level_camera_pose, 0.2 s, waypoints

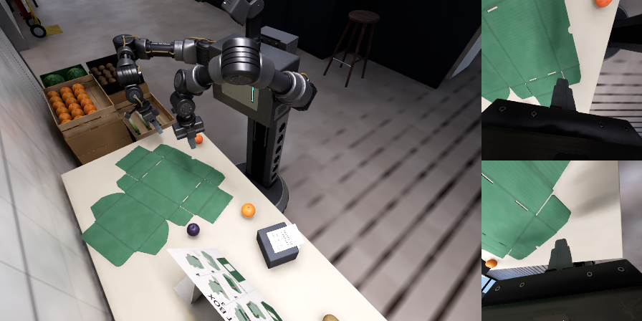R -390 823 910, 35 93 -12, -37 25 89, 0. L -193 732 721, 3 100 0, 90 -3 44, 0. Base. Camera 921, 0 75 66, 100 -1 0
R403706477535593488463525589000 L452683430503600500590497544000 B500500500

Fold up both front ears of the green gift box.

R400704477527596492449521583000 L457686428504600499569498572000
